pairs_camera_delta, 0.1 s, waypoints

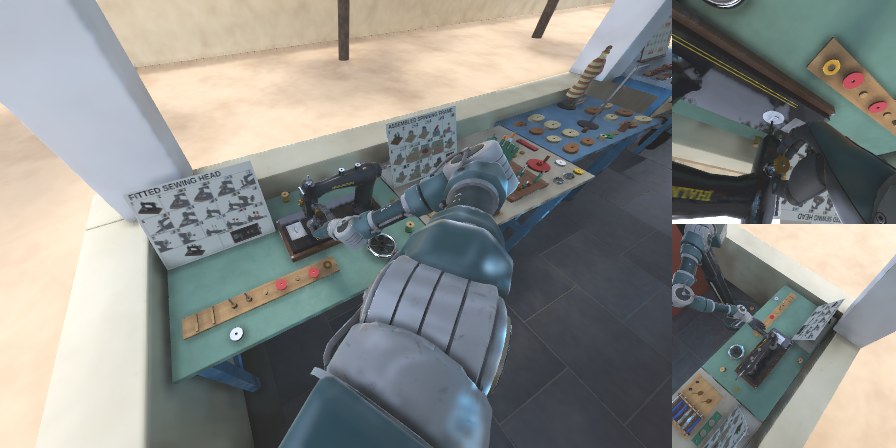R -58 -40 824, -45 -69 56, -24 70 67, 33, tips 15 23 124, 23 71 125, 6 70 125, -10 40 66, -21 39 60. Base. Head -57 50. Camera 796, 0 -64 -77

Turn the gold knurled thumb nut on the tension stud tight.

position x=+0 y=+2 z=+1 rotation rx=+0.1 ry=+0.8 rz=-0.3 grip=-1 thumb thumb_x=+0 thumb_y=+0 thumb_z=+0 index index_x=+1 index_y=+1 index_z=+0 middle middle_x=+0 middle_y=+0 middle_z=+0 ring ring_x=+0 ring_y=+0 ring_z=-1 little little_x=+0 little_y=+0 little_z=+0 | base forward=+0 left=+0 turn_left=+0.0 | head pan=+0.4 tilt=-0.2
